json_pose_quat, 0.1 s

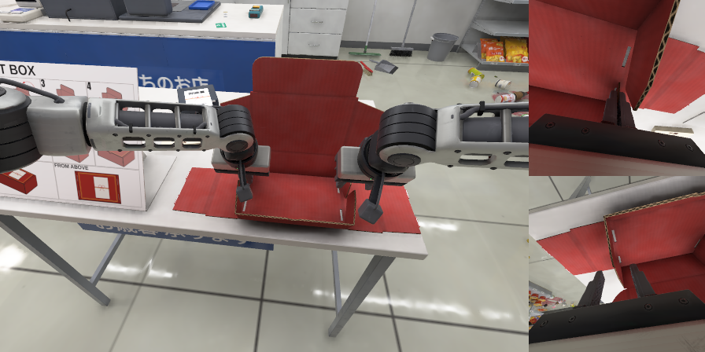R 490 -118 900, 46 2 -89, -4 100 0, 46. L 533 110 839, 38 1 -92, -4 100 0, 3. Base. Head 8 45. Camera 120 11 1268, 70 10 -71, 14 -99 0
{"right": {"position": [0.490, -0.118, 0.900], "rotation": [0.239, -0.021, 0.971, 0.008], "gripper": 0.046}, "left": {"position": [0.533, 0.110, 0.839], "rotation": [0.196, -0.017, 0.981, 0.004], "gripper": 0.003}, "base": [0.000, 0.000, 0.000], "head": [0.139, 0.787]}

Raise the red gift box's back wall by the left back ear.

{"right": {"position": [0.499, -0.119, 0.856], "rotation": [0.239, -0.013, 0.971, 0.005], "gripper": 0.042}, "left": {"position": [0.532, 0.109, 0.836], "rotation": [0.191, -0.015, 0.981, 0.003], "gripper": 0.004}, "head": [0.137, 0.786]}
